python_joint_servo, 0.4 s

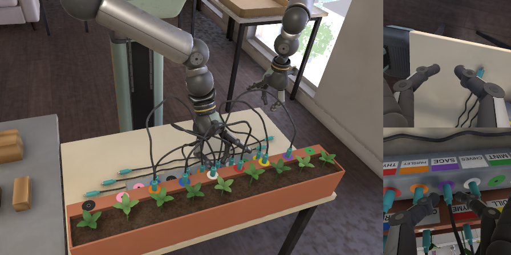R joints 93 4 -117 81 -51 -18 74, 642 47 84, 46 12 -88, -6 99 10, 23, tips 0 -21 145, 23 99 132, 0 20 146, -23 97 134. L joints 104 62 -124 114 -68 -3 -36, 441 356 83, -1 1 -100, 100 10 -1, 22, tips 0 21 145, 23 -103 129, 0 -19 146, -23 -102 129. Torso joints 747. Base. Camera 1162 -278 711, -70 32 -64, 37 93 7
right.servo_j([1.620, 0.077, -2.038, 1.412, -0.889, -0.322, 1.292])
right.gripper.move(0.023)
right.move_thumb(0.000, -0.021, 0.145)
right.move_index(0.023, 0.099, 0.132)
right.move_middle(0.000, 0.020, 0.146)
right.move_ring(-0.023, 0.097, 0.134)
left.servo_j([1.808, 1.091, -2.172, 1.985, -1.180, -0.056, -0.620])
left.gripper.move(0.022)
left.move_thumb(0.000, 0.021, 0.145)
left.move_index(0.023, -0.103, 0.129)
left.move_middle(0.000, -0.019, 0.146)
left.move_ring(-0.023, -0.102, 0.129)
torso.move(0.747)
base.move(0.000, 0.000, 0.000)

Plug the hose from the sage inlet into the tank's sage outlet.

right.servo_j([1.675, 0.121, -1.994, 1.540, -0.965, -0.341, 1.363])
right.gripper.move(0.025)
right.move_thumb(0.000, -0.023, 0.145)
right.move_index(0.023, 0.103, 0.129)
right.move_middle(0.000, 0.019, 0.146)
right.move_ring(-0.023, 0.103, 0.129)
left.servo_j([1.807, 1.092, -2.172, 1.986, -1.179, -0.057, -0.621])
left.move_middle(0.000, -0.019, 0.147)
